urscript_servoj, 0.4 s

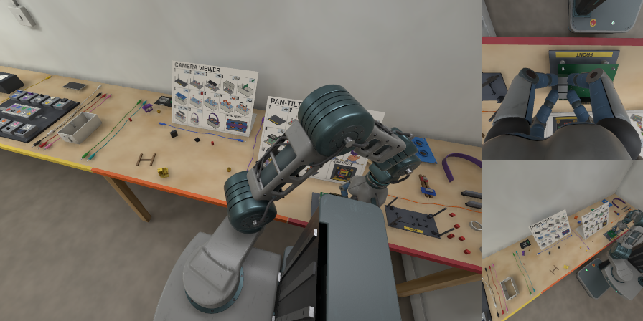R joints 108 44 25 107 -1 49 -106, -320 -339 63, 3 0 -100, 71 -70 2, 27, tips 0 -23 156, 23 0 157, 0 23 157, -22 0 157. Torso joints 553. Base. Head -74 50. Camera -40 89 720, 17 -61 -77, -96 -27 0
servoj([1.8832, 0.7696, 0.4318, 1.8663, -0.0245, 0.8632, -1.8560])
rq_move(212)
set_thumb([0.000, -0.023, 0.156])
set_index([0.023, 0.000, 0.157])
set_middle([0.000, 0.023, 0.157])
set_ring([-0.022, 0.000, 0.157])
set_torso([0.553])
set_base([0.000, 0.000, 0.0000])
set_head([-1.2987, 0.8782])

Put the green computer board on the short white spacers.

servoj([1.8816, 0.7713, 0.4517, 1.8724, -0.0241, 0.8365, -1.8565])
rq_move(236)
set_thumb([0.000, -0.018, 0.155])
set_index([0.013, 0.000, 0.152])
set_middle([0.000, 0.012, 0.152])
set_ring([-0.012, 0.000, 0.152])
